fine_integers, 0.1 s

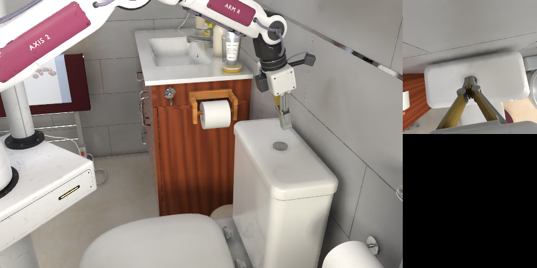R 422 628 874, 16 26 -95, 74 -67 -6, 0. Camera 748 -275 1338, -49 74 -47, 83 55 0
42184,62847,87430,-26948,-11805,-3840,0

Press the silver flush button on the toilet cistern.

41661,62734,83830,-26942,-11803,-3845,0
